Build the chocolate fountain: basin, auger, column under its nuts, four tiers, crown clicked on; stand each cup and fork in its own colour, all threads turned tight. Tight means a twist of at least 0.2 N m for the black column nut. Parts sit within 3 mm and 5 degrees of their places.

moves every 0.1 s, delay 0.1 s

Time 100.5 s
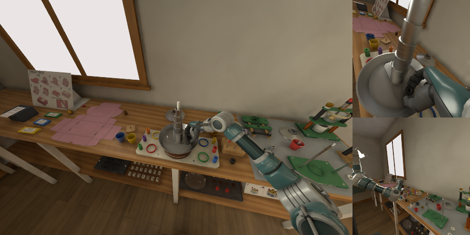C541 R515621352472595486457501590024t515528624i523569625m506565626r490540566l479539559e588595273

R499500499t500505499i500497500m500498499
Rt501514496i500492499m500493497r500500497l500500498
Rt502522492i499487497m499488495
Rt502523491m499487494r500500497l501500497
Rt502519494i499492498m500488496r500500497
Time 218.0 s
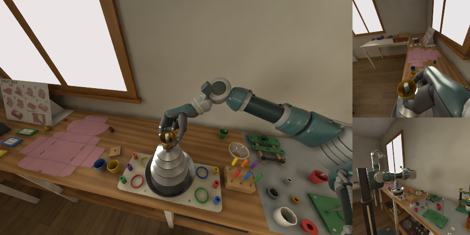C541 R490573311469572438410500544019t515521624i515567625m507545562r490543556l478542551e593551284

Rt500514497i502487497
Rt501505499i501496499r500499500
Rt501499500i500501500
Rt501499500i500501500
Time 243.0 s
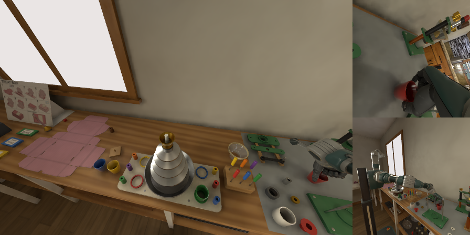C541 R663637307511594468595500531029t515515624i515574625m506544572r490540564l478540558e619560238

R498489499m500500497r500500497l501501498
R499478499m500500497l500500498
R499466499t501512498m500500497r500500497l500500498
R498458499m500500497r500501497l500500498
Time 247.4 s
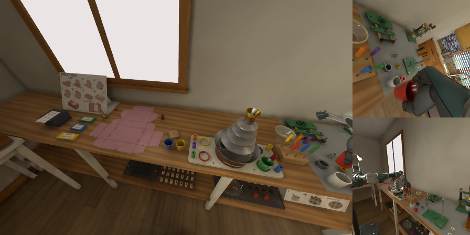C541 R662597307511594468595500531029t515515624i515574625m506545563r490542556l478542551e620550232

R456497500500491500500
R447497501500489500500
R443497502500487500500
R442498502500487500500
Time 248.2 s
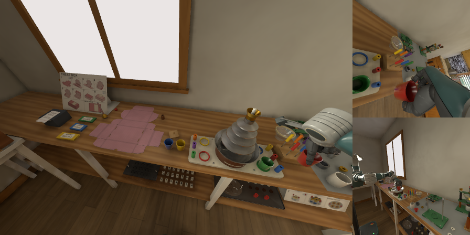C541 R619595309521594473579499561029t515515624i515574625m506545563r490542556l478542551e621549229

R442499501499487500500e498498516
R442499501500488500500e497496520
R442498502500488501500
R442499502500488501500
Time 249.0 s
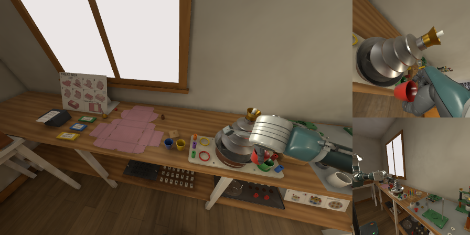C541 R576595312529594482555499584029t515515624i515574625m506545563r490542556l478542551e617548249

R446511514500489500500
R449516518500489500500t502512499r499501500
R452519522500490500500
R455522524500490500500e473511537
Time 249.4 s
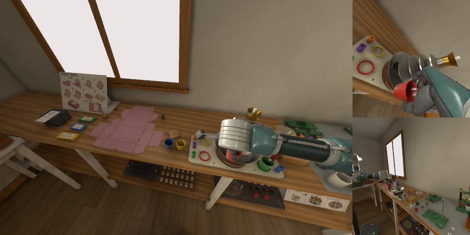C541 R555601318532594486540500592029t516515624i515574625m506545563r490543556l478542551e607548268

R459527526500490501500e473512532
R464531527501490501500
R473535529501491500500
R481537529501491500500
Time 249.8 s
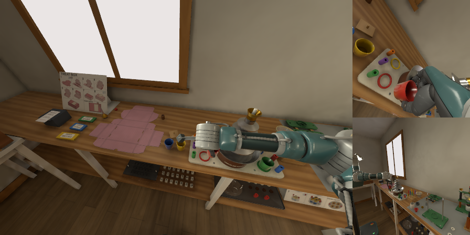C541 R539612329534594490527500596029t516515624i515574625m506545563r490543556l478542551e595553282

R490535520500494500500e491515507
R497529510
R500516503501499501500
R500506500
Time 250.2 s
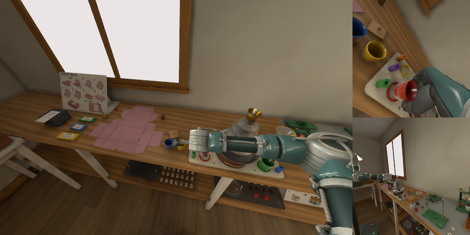C541 R535626337534594492521500598029t516515625i515574625m506545563r490543556l478542551e590560287

hold
hold
Rt499512498
hold
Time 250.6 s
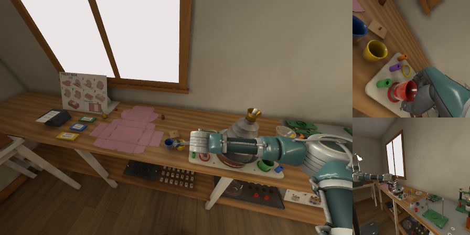C541 R536627337534594493520500598029t516515624i515574625m506545563r490543556l478542551e590561286

hold
R500500499
hold
hold
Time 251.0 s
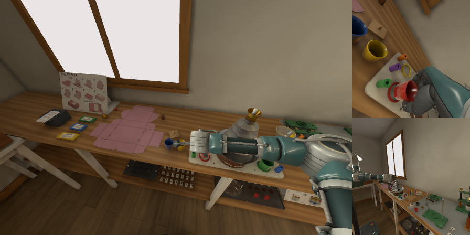C541 R536627337534594493520500598029t515515624i515574625m506545563r490543556l478542551e590561286

hold
R499506500500500499500
R500512500
R500515500
R499511499
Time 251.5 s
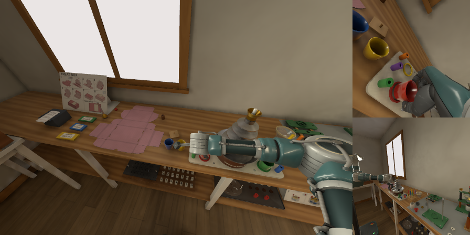C541 R536630337534594493520500598029t515515624i515574625m506545563r490543556l478542551e590563286

R499506499
hold
R499500499
Rt502512499
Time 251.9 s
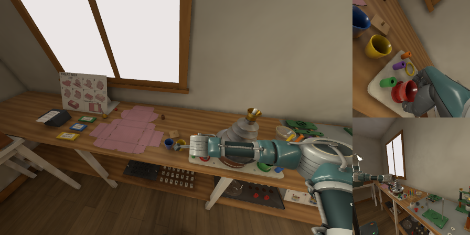C541 R536632337534594493520500598029t515515624i515574625m506545563r490543556l478542551e590565286

Rt502509499i501491498
Rt500503500i500497500
Rt499500500i500501500
Rt499499500i500501500
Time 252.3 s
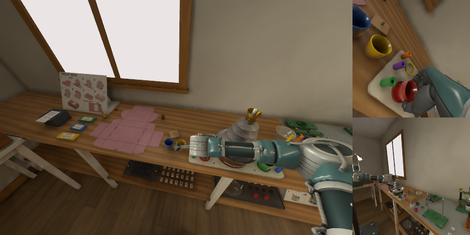C541 R536633337534594493520500598030t515515624i515575625m506545563r490543556l478542551e590565286

Rt499498500i500502500
Rt500498500i500502500
Rt500495500i500507500m500500502r500499501l500499501
Rt500490500i500511500m500499506r500500503l500500503
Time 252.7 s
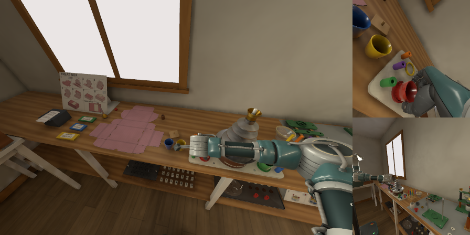C541 R536632337534594493520500598034t514512624i515578625m506545563r490543556l478542551e590565286

Rt500492500i500511500m500498507r500498506l501498505
Rm500499507r500499503l501499503
Rm500500506r501497504l501498504
Rr500498504
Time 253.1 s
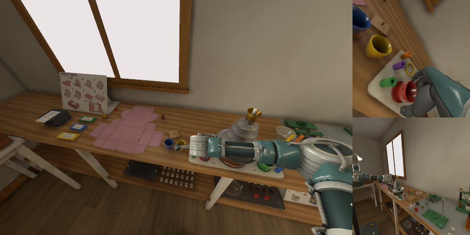C541 R536632337534594493520500598047t515504624i515590625m506543571r490541561l478540556e590565286

R498498499l501499503
R498488500r500500502
R494478501501499500500r500501501l500500501
R479477508500495500500r500501501e488486511
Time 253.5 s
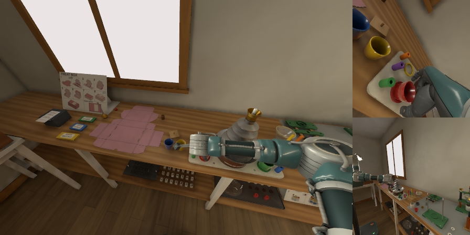C541 R536629337534594493520499598048t514504624i515590625m506543574r490539565l479539559e590564286

R461483514500492500500e474491520
R450489521500490500500e465495524
R448493524500488500500e464498522
R449494525500488500500e463497520
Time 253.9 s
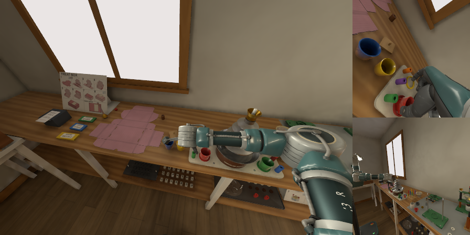C541 R520623344535594497509500600048t514504624i515590625m506543574r490540566l478539559e581560293

R452496523500489500500
R465506516500492500500
R481515508
R494514502501498500500
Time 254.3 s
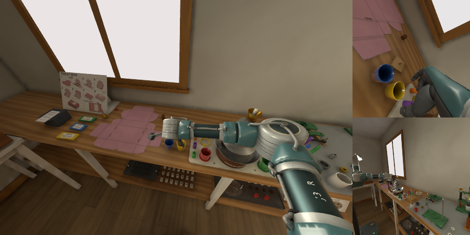C541 R504624352535594501495501600048t514504624i515590625m506543574r490540566l478539559e567560300

hold
hold
hold
R500507499t500502500i500498500
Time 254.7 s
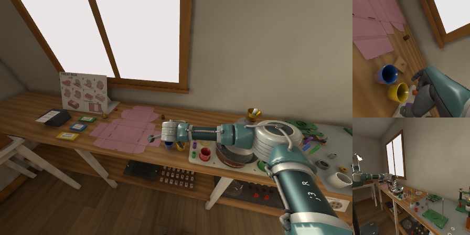C541 R503626353535594502494500600048t514504624i515590625m506543574r490540566l478539559e565562300

R501514499500501501500t500505500i500496500
R501518499i500496500
R500516499t500504500i500496500
R499513499t500504500i500495500
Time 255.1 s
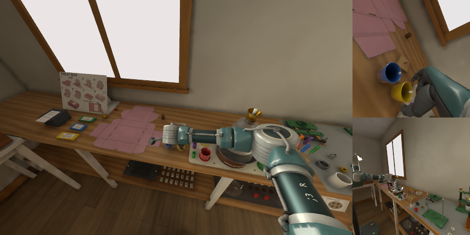C541 R504632353534594502495500600042t515508624i515586625m506543574r490540566l478539559e565565300

R498509499i500495500
Rt500504500i500495500
Rt500504500i500495500
Ri500495500
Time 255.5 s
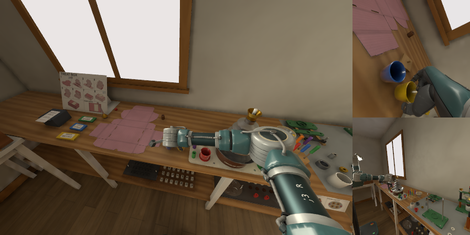C541 R504635353534594502495500600035t514512624i515580625m506543574r490540566l478539559e565568299

Rt500503500i500495500
Rt501500500i501498500
Rt501505499i501495499r500500499
Rt501510499i501491499m500500497r500500497l501501498
Rt501512499i501489499
